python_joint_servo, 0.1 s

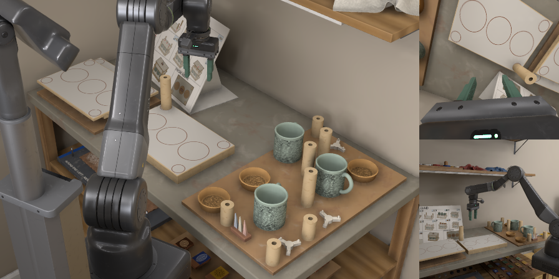R joints -18 49 54 0 77 7, 683 140 185, 0 0 -100, -19 98 0, 58. Torso joints 498. Base. Camera -771 -671 1142, 72 38 -58, 47 -88 1
arm.servo_j([-0.322, 0.858, 0.934, 0.003, 1.348, 0.129])
arm.gripper.move(0.058)
torso.move(0.498)
base.move(0.000, 0.000, 0.000)

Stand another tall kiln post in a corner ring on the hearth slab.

arm.servo_j([-0.241, 0.834, 0.978, 0.002, 1.330, 0.036])
